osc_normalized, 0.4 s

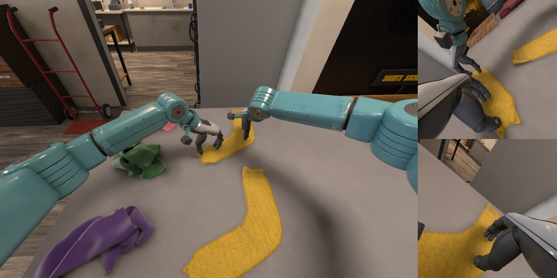R 693 -147 849, 0 0 -100, 99 -12 0, 46, tips 15 16 124, 21 78 126, 4 78 125. L 600 -1 848, -1 0 -100, -49 87 1, 46, tips 15 -16 124, 21 -77 125, 4 -77 125. Base. Head 0 43. Camera 189 0 1277, 73 0 -68, 0 -100 0

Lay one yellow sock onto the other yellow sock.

[0.000, 0.000, -0.048, 0.000, 0.000, 0.000, 0.04, 0.000, 0.000, 0.000, 0.000, 0.000, 0.000, 0.000, 0.000, 0.000, 0.000, 0.000, -0.048, 0.000, 0.000, 0.000, 0.03, 0.000, 0.000, 0.000, 0.000, 0.000, 0.000, 0.000, 0.000, 0.000, 0.000, 0.000, 0.000, 0.000, 0.000]
